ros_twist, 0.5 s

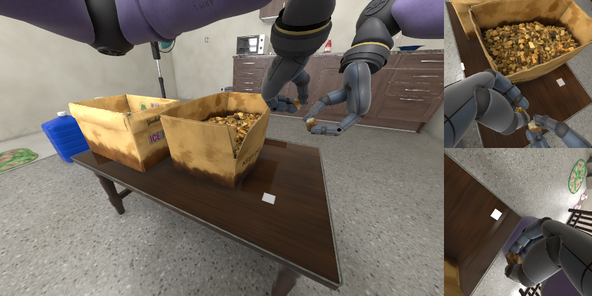R 656 -4 248, -23 72 -65, -42 -68 -61, 13, tips 17 22 105, 26 51 107, 7 51 107. L 628 44 295, 55 -52 -65, -13 -83 55, 3, tips 17 -28 106, 26 -47 107, 7 -47 107. Camera 297 40 357, 78 39 -48, 44 -90 0

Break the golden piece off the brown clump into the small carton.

right_twist: {linear: {x: 0.000, y: 0.000, z: 0.000}, angular: {x: 0.00, y: 0.00, z: 0.00}}
right_gripper: {position: 0.000}
right_thumb: {thumb_x: 0.002, thumb_y: -0.003, thumb_z: 0.000}
right_index: {index_x: 0.000, index_y: 0.000, index_z: 0.000}
right_middle: {middle_x: 0.000, middle_y: 0.000, middle_z: 0.000}
left_twist: {linear: {x: -0.073, y: 0.176, z: 0.054}, angular: {x: 0.02, y: 0.25, z: -0.01}}
left_gripper: {position: 0.000}
left_thumb: {thumb_x: 0.000, thumb_y: 0.000, thumb_z: 0.000}
left_index: {index_x: 0.000, index_y: 0.000, index_z: 0.000}
left_middle: {middle_x: 0.000, middle_y: 0.000, middle_z: 0.000}
